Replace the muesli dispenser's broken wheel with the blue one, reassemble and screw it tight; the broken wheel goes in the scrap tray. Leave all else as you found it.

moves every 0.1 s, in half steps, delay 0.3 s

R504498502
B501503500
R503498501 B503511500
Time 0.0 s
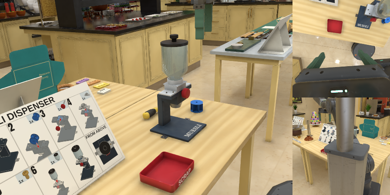C521 R539534448500600500536500593110e623490486

B505523500
B507534500
B510543500
B512551500
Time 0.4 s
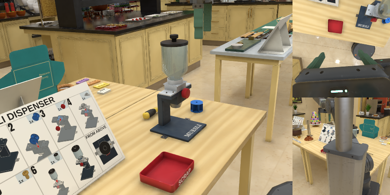C521 R537534445500600500536500593110e620490481

B513557500
B514562499
B515564499
B514563500
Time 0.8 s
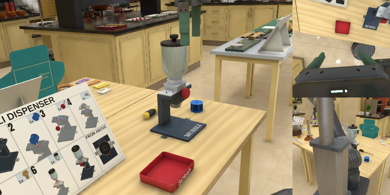C521 R524534426500600500536500593110e608490463

B514561500
B513557500
B512551500
B510543500
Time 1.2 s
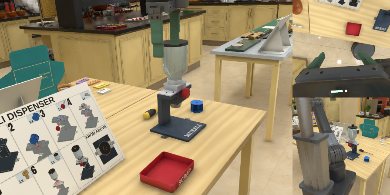C521 R508534402500600500536500593110e592490440

B508533500
B505523500
B502512500
hold
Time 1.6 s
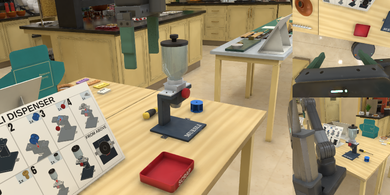C521 R497534386500600500536500593110e581490424

hold
hold
hold
hold
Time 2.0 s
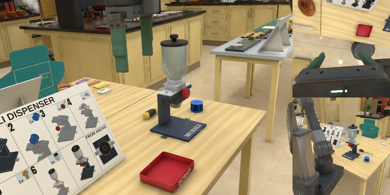C521 R496534384500600500536500593110e579489421

hold
hold
R509500523500500500460
R515502550500500500460
R521498587500500500460
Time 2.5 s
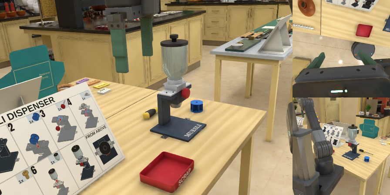C521 R495534384500600500536500593110e579490421

R527498615500500500460
R532498628500500500479
R533498630
R532496628
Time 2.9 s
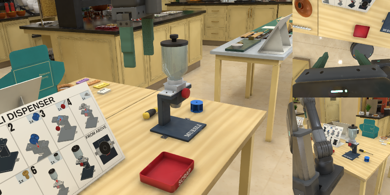C521 R498535397500600500536500593068e586479432

R534494627
R534494627
R532494628501500502500
R533494630
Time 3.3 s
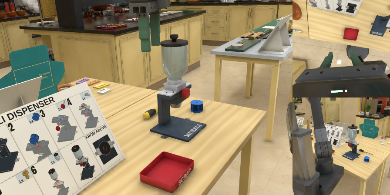C521 R505535426500600500536500593055e596469447

R533496630
R533500630
R532502628
R532504628
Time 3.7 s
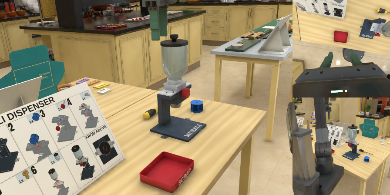C521 R511534454500600500536500593055e604464458

R532506628
R532508628
R530510625
R526510616
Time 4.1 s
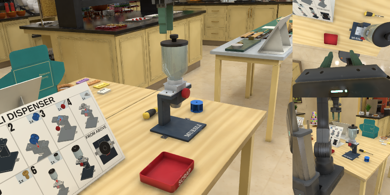C521 R518535482500600500536500593055e608462466

R522510599
R517506571
R512502543
R508500519
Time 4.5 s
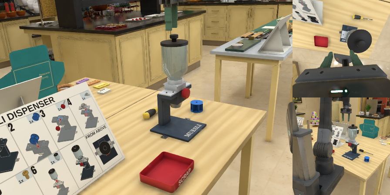C521 R523537508500600500536500593055e608463474

R503500505
R502500499500500500500
hold
R502498499
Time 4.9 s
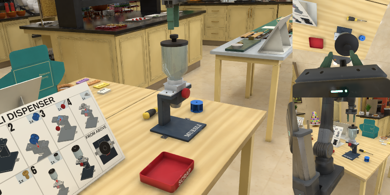C521 R525538517500600500536500593055e607463476

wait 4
R503498498
hold
hold
R504498499
hold
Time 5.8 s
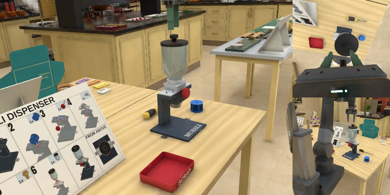C521 R525538516500600500536500593055e607463476

hold
R505504518
R509514535
R508532533
R506546523
R504544509
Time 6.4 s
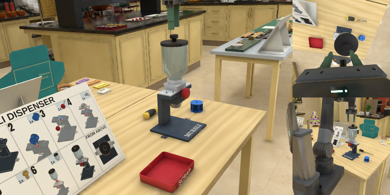C521 R526539519500600500536500593055e607464477

R504534502
R502518499
R502504499
hold
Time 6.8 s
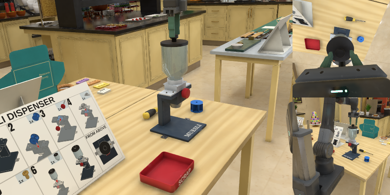C521 R527548523500600500536500593055e604465479

R503500501500500500460
R503500501500500500460
R502498499500500500460
hold
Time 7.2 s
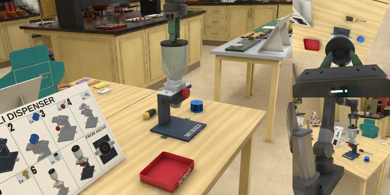C521 R527550523500600500536500593055e604465479

R503498498500500500463
hold
hold
hold
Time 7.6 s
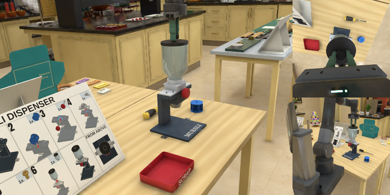C521 R527550523500600500536500593031e604465479

R502480499
R504460499
R509452499
R519454496501498502500
R549462491501492502500
R583476487500484500500
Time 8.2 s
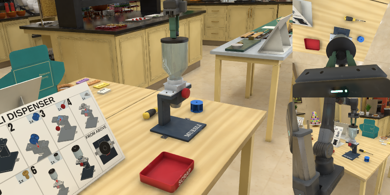C521 R527544523500600500536500593031e606464478

R609498489500478500500
R618520492500476500500
R614548497499474498500
R600572502501474497500
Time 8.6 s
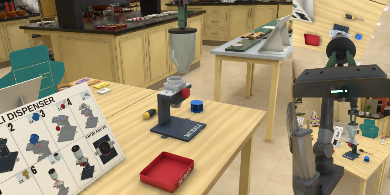C521 R540538521499600500528500596031e621459474

R585590507502476499500
R573600511500478500500
R564608512499480498500
R558612514501482497500
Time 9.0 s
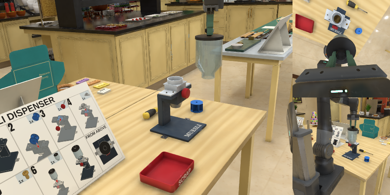C521 R563551521500600500509500600031e633457471

R555612513502484499500
R554610512500486500500
R548600511500488500500
R539586507500490500500
